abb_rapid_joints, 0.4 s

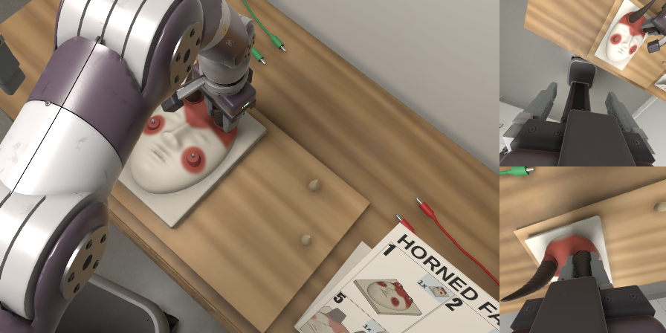R joints 0 65 3 81 0 30 23, 530 -186 100, -1 0 -100, -38 -92 0, 30. L joints -28 4 17 111 0 48 28, 348 39 365, 0 0 -100, 0 -100 0, 94. Torso joints 886. Base. Camera 194 -343 857, 34 10 -94, 42 -91 6
T_ROB_R: MoveAbsJ [-0.4,65.3,3.3,81.4,-0.1,30.4,23.1], vmax, fine, tool0;
T_ROB_R: g_MoveTo 30.2;
T_ROB_L: MoveAbsJ [-27.5,4.0,16.7,111.3,0.0,48.0,27.6], vmax, fine, tool0;
T_ROB_L: g_MoveTo 94.0;
Set_torso [886.0];
Set_base [0.0,0.0,0.0];

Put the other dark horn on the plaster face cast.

T_ROB_R: MoveAbsJ [-0.4,65.3,4.1,80.1,0.2,30.7,72.8], vmax, fine, tool0;
T_ROB_R: g_MoveTo 0.0;
T_ROB_L: MoveAbsJ [-27.5,4.1,16.7,111.2,0.0,48.0,27.5], vmax, fine, tool0;
Set_base [0.2,0.0,0.0];
